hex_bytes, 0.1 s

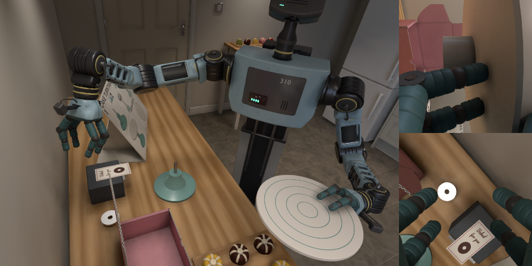R -278 429 525, -11 94 -34, -95 0 31, 50, tips 19 -33 131, 19 33 131, -19 33 131, -19 -34 131. L 342 488 404, -91 -16 -39, 14 -99 7, 6, tips 19 33 131, 19 11 113, -19 11 113, -19 32 131. Base. Camera 696, 4 56 82, 100 -8 0

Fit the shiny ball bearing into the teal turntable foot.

7CA7EF89683380A78A7B08007D980080082B8008008288008007CD800800800800800800800FFF800800800800800800800800800800800800800800800
